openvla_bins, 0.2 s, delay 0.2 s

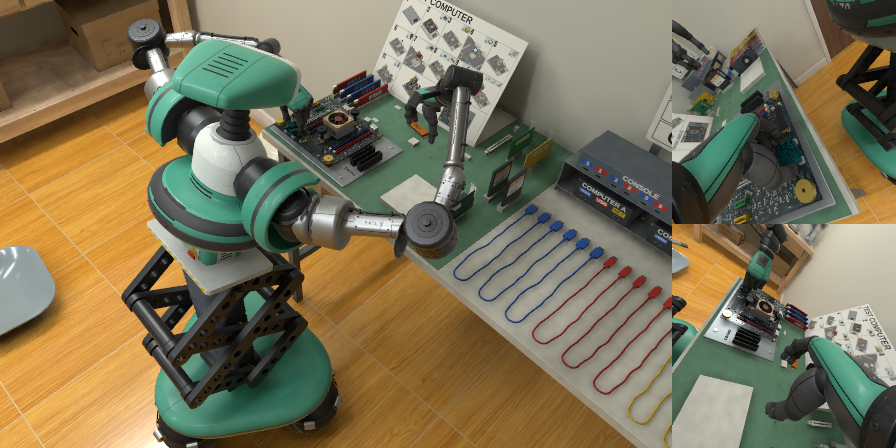R 204 -228 1468, 1 67 74, -44 -66 61, 70, tips 15 4 124, 23 89 125, 7 89 125, -10 41 67, -21 39 60. L -114 -267 1704, 2 68 73, -68 -53 51, 17, tips 16 -24 124, 17 -69 125, 6 -45 63, -11 -43 56, -22 -42 51. Base. Camera 1964, -1 -67 -74

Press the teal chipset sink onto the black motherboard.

128 128 128 128 128 128 185 128 128 128 128 128 128 128 128 128 128 128 128 128 128 128 129 129 129 128 129 128 7 128 128 128 128 128 128 128 128 128 128 128 128 128 128 128 128 128 128
